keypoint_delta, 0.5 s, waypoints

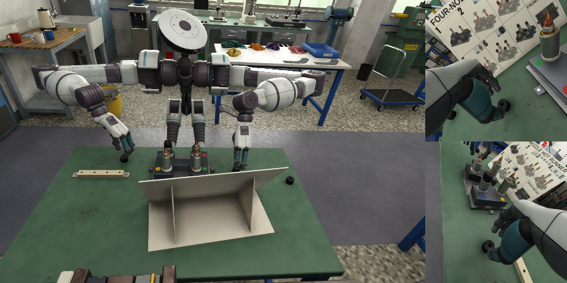R -350 652 813, 0 100 0, 81 0 -59, 39, tips 21 29 153, 34 88 155, 9 88 154. L 148 653 776, 0 100 0, -7 0 100, 39, tips 22 -28 153, 33 -88 155, 9 -88 154. Base. Camera 717, 4 58 81, 100 -6 0

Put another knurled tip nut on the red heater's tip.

R500500501497501502504500496t500500500i500500500m500500500 L500538501501500499501500499t500499500i500500500m500500499 B500500500
